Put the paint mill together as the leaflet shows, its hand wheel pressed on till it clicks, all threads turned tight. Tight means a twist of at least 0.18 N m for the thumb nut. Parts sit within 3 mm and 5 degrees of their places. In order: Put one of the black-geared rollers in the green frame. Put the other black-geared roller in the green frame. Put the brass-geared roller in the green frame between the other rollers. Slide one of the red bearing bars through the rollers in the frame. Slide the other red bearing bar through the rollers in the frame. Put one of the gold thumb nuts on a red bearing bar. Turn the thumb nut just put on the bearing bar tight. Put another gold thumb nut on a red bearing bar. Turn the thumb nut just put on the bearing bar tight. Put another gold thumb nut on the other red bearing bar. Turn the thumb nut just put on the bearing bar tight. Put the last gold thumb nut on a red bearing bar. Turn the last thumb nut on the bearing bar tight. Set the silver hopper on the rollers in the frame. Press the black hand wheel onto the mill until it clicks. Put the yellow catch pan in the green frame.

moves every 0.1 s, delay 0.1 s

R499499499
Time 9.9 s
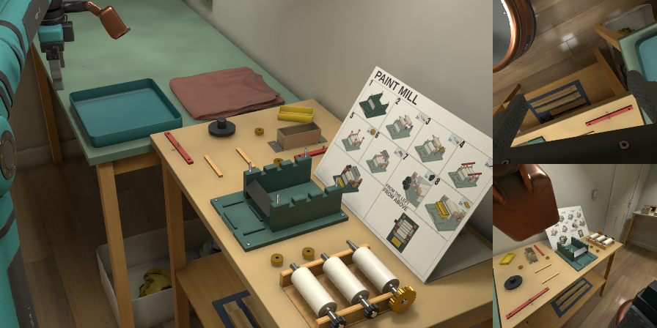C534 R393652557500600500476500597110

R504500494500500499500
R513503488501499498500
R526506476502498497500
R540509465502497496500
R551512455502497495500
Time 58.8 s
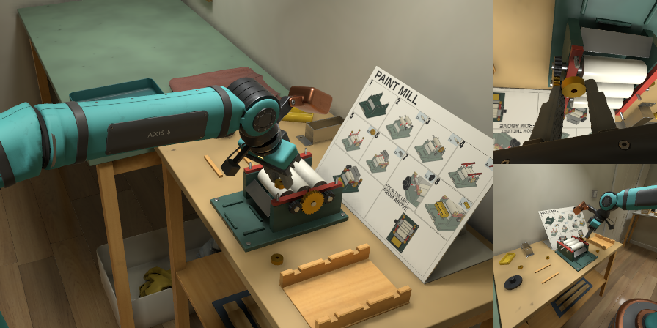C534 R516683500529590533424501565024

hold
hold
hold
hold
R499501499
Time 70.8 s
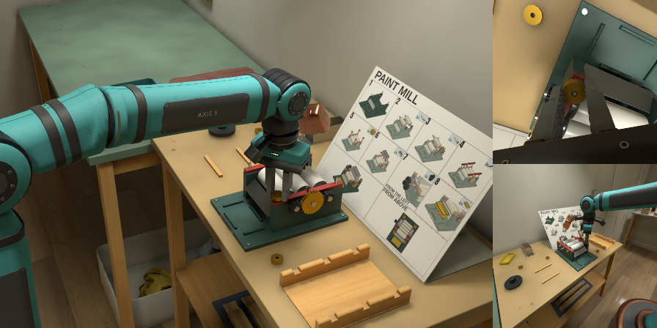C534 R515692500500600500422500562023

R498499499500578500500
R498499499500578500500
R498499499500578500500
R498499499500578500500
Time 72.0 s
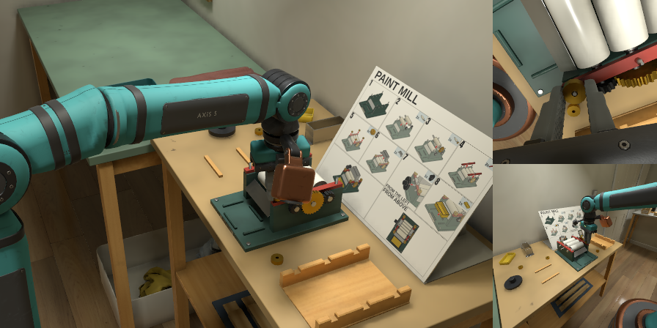C534 R515692500500600500600500504023

R499499500500523500500
hold
hold
hold
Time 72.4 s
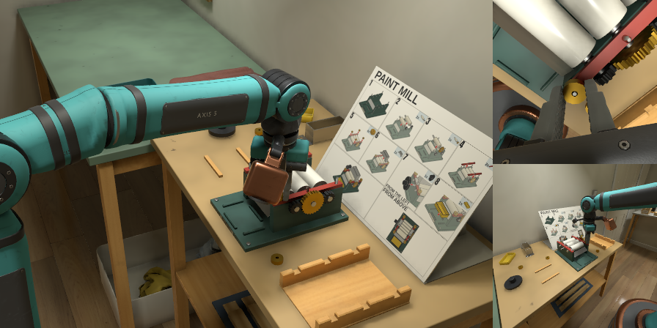C534 R515692500500600500599500484023

hold
R499499500500500500512
hold
R499499500
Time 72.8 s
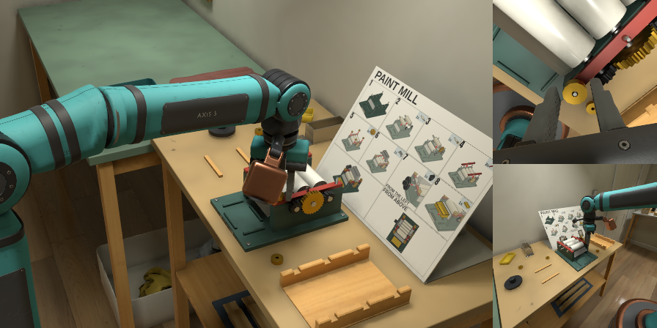C534 R515692500500600500599500484035

hold
R499498499500487500505
R499498499500466500500
R499497499500444500505
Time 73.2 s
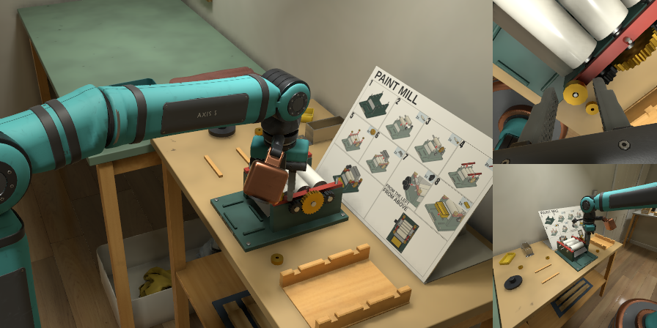C534 R515692500500600500600500494040

R499498499500431500500
R499498499500425500505
R499499499500423500500
R499499499501422500500
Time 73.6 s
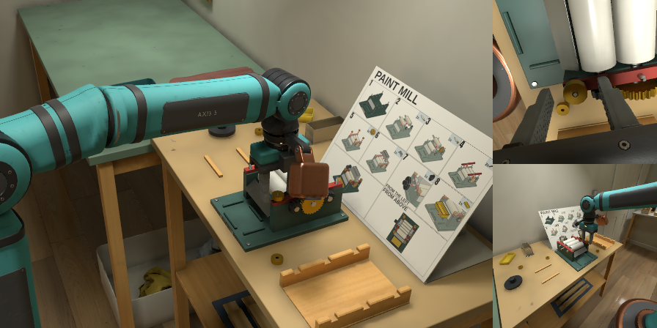C534 R514692500500600499578501562050

R499499499501422500500
R499499499501422500500
R499498499501422500500
R499498499501422499503
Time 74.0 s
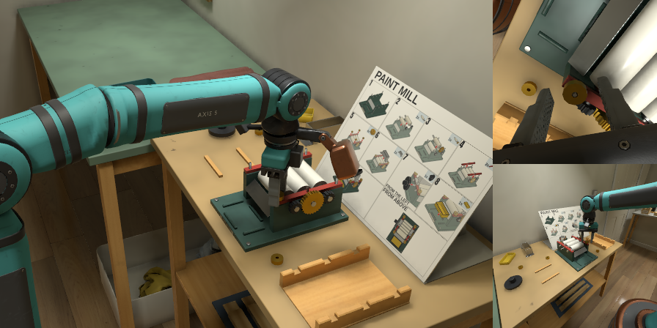C534 R514692500499600500508500600050

R500498499501422499500
R500499499501422500500
R499499499500422500500
R499499499500422500500
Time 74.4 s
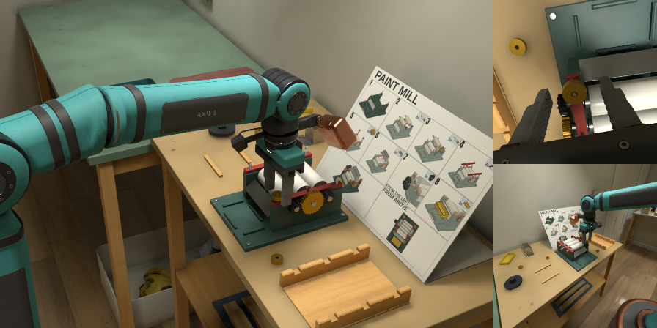C534 R515692500500600500441500581053

R499499499500422500500
R499498499500422500500
R500499499500422500500
R500499499500422500500
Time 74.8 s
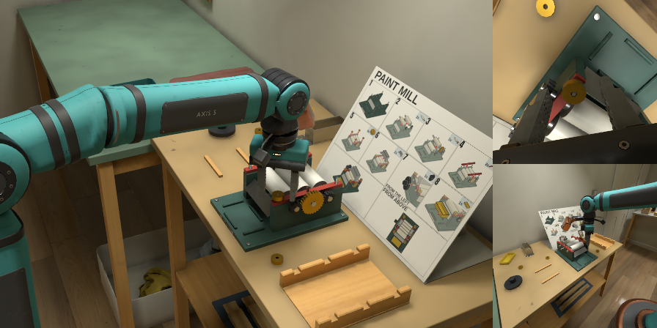C534 R514692500500600499401500513053

R499499499500422501500
R499499499500422501500
R499499499500422501500
R500499499500427501500
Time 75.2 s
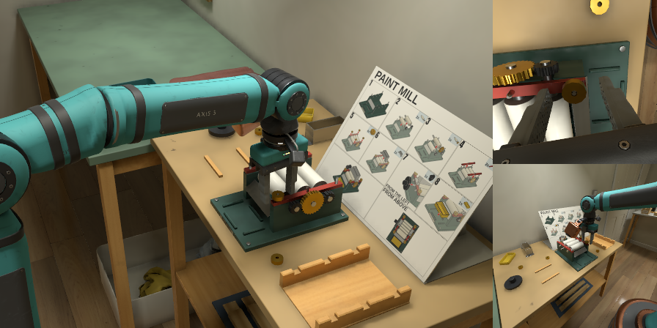C534 R514692500500600500423500437053

R499498499500436500500
R499498499500452500460
R499498499500470500460
R499499499500485500460
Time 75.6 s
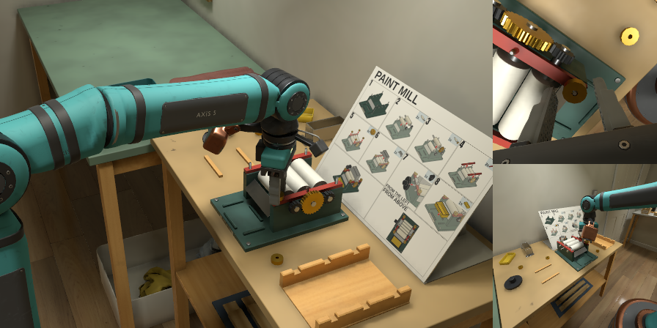C534 R514692500500600500477500403030

hold
hold
hold
R500499499500512500500
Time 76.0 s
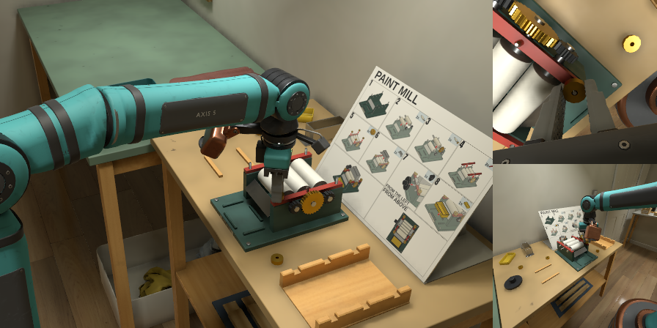C534 R514692500500600500485500401023

R500499499500534500500
R500499499500555500500
R500499499500570500500
R500499499500576500500
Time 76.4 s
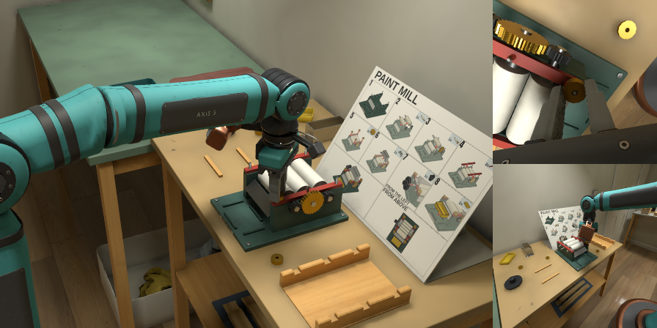C534 R514692500500600500454500411023

R499499499500578500500
R499499499500578500500
R499499499500578500500
R499499499500578500500
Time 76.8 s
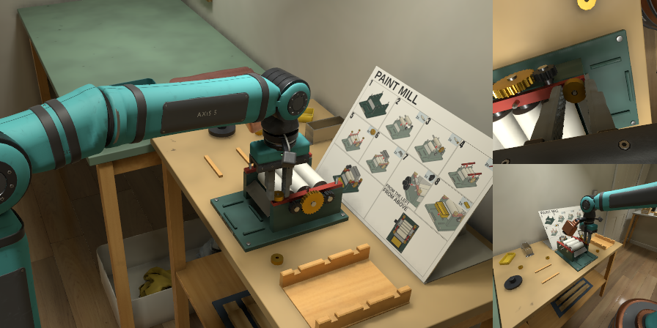C534 R515692500500600500404500472023

R499499499500578500500
R499499498500578500500
R499499498500578500500
R498499499500578500500
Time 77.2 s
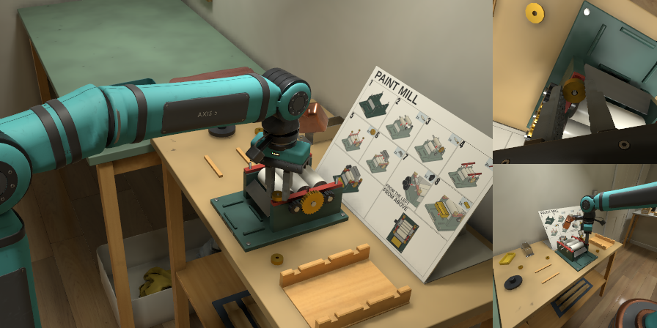C534 R515692500500600500414500551023

R498499499500578500500
R498499499500578500500
R498499499500578500500
R498499499500578500500
